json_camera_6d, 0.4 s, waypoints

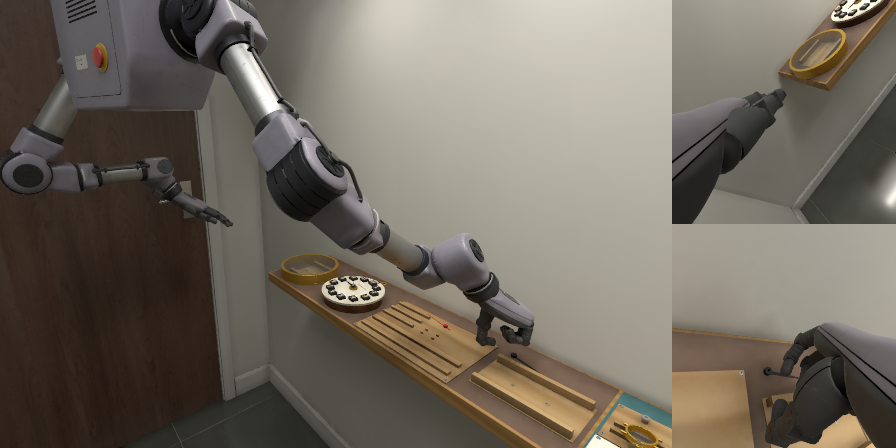R 329 241 732, 2 96 28, 100 -2 0, 15, tips 16 26 108, 23 68 110, 5 43 74, -11 40 66, -27 38 60. L -448 30 1197, 0 96 28, -95 9 -31, 29, tips 56 -104 75, 30 -143 96, 5 -153 102, -20 -145 97, -44 -123 85. Base. Camera 466, 0 -96 -28
{"right": {"position": [0.329, 0.241, 0.732], "rotation": [-0.007, -0.281, 0.960, 1.000, -0.018, 0.003], "gripper": 0.015, "thumb": [0.016, 0.026, 0.108], "index": [0.023, 0.068, 0.110], "middle": [0.005, 0.043, 0.074], "ring": [-0.011, 0.040, 0.066], "little": [-0.027, 0.038, 0.060]}, "left": {"position": [-0.448, 0.030, 1.197], "rotation": [0.319, 0.262, -0.911, -0.948, 0.092, -0.305], "gripper": 0.029, "thumb": [0.056, -0.104, 0.075], "index": [0.030, -0.143, 0.096], "middle": [0.005, -0.153, 0.102], "ring": [-0.020, -0.145, 0.097], "little": [-0.044, -0.123, 0.085]}, "base": [0.000, 0.000, 0.000]}

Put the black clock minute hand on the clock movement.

{"right": {"position": [0.345, 0.243, 0.736], "rotation": [0.088, -0.286, 0.954, 0.996, -0.008, -0.094], "gripper": 0.015, "thumb": [0.016, 0.025, 0.108], "index": [0.023, 0.064, 0.110], "middle": [0.005, 0.044, 0.074], "ring": [-0.011, 0.041, 0.066], "little": [-0.027, 0.037, 0.060]}, "left": {"position": [-0.448, 0.030, 1.197], "rotation": [0.319, 0.262, -0.911, -0.948, 0.092, -0.305], "gripper": 0.029, "thumb": [0.055, -0.104, 0.075], "index": [0.030, -0.143, 0.097], "middle": [0.005, -0.153, 0.103], "ring": [-0.020, -0.145, 0.097], "little": [-0.044, -0.123, 0.085]}, "base": [0.000, 0.000, 0.000]}
